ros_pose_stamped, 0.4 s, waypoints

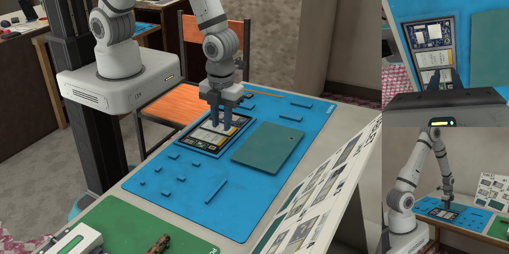R 481 -38 44, 0 -1 -100, 100 2 0, 26. Base. Camera 944 -749 568, -53 66 -53, 80 60 -6
pose: {position: {x: 0.4809, y: -0.0382, z: 0.0440}, orientation: {x: 0.700, y: 0.714, z: -0.004, w: 0.001}}
gripper: {position: 0.0264}
base: {forward: 0.0000, left: 0.0000, turn_left: 0.000}

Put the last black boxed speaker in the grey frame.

pose: {position: {x: 0.4466, y: 0.1230, z: 0.0446}, orientation: {x: 0.715, y: 0.700, z: -0.004, w: -0.001}}
gripper: {position: 0.0290}
base: {forward: -0.0003, left: 0.0000, turn_left: 0.000}
